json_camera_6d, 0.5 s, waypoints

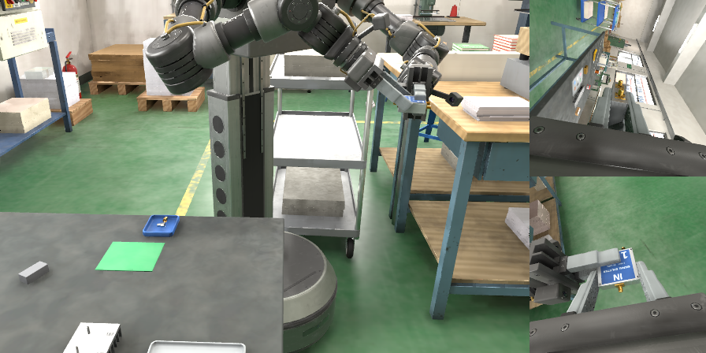R 270 -149 880, 77 63 6, -26 40 -88, 55. L 299 -140 880, -26 40 -88, 0 -91 -41, 19. Camera 468, 0 -91 -41
{"right": {"position": [0.270, -0.149, 0.880], "rotation": [0.580, -0.664, -0.473, -0.261, 0.399, -0.879], "gripper": 0.055}, "left": {"position": [0.299, -0.140, 0.880], "rotation": [0.965, 0.105, -0.240, -0.003, -0.912, -0.411], "gripper": 0.019}}

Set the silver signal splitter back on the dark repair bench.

{"right": {"position": [0.269, -0.150, 0.880], "rotation": [0.577, -0.664, -0.475, -0.270, 0.394, -0.879], "gripper": 0.043}, "left": {"position": [0.299, -0.141, 0.880], "rotation": [0.965, 0.105, -0.240, -0.003, -0.912, -0.410], "gripper": 0.036}}
